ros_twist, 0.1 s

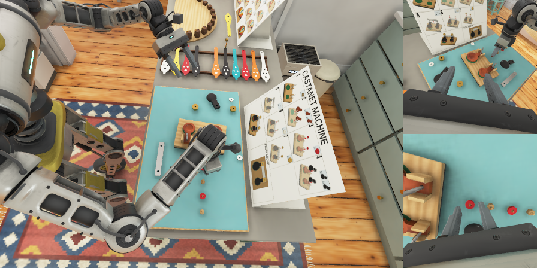R 492 -210 50, 0 0 -100, 11 -99 0, 36. L 487 87 213, 41 -71 -57, -86 -50 0, 61. Base. Camera 367 -435 745, 18 44 -88, 97 -24 8

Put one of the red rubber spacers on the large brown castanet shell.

right_twist: {linear: {x: -0.004, y: 0.000, z: -0.046}, angular: {x: 0.00, y: 0.00, z: 0.00}}
right_gripper: {position: 0.024}
left_twist: {linear: {x: 0.000, y: 0.000, z: 0.000}, angular: {x: 0.00, y: 0.00, z: 0.00}}
left_gripper: {position: 0.061}
cmd_vel: {linear: {x: 0.000, y: 0.000}, angular: {z: 0.00}}
